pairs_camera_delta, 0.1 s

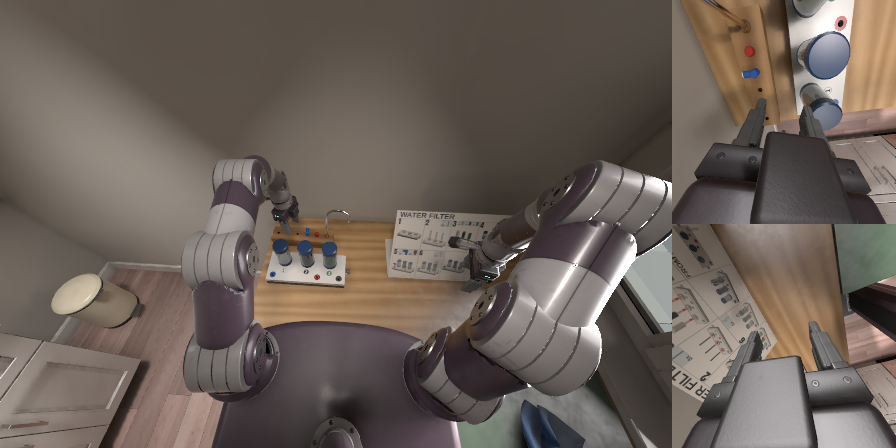R 389 157 700, 0 59 81, -28 78 -56, 68. L -172 5 907, 8 62 78, -39 74 -55, 49. Base. Camera 938, 0 -59 -81

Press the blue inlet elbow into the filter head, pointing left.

R: position x=+0 y=+0 z=+0 rotation rx=+0.0 ry=+0.0 rz=+0.1 | L: position x=+25 y=-24 z=+36 rotation rx=-0.5 ry=-2.2 rz=-8.0 grip=-8 | base forward=+0 left=+0 turn_left=+0.0
